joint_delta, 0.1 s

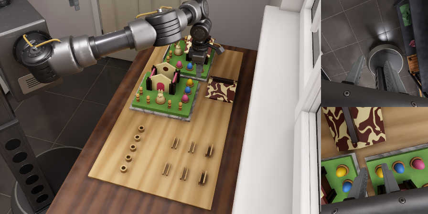R joints 104 27 -121 64 -73 18 -1, 647 -357 117, 4 -5 -100, -80 -60 0, 29. L joints 128 44 -118 132 -72 19 -2, 409 290 210, 0 0 -100, 7 -100 0, 40. Torso joints 747. Camera -116 -1094 1006, 41 55 -73, 80 -60 0

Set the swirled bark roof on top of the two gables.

R479435438328519525417500 L500500500499500500499500
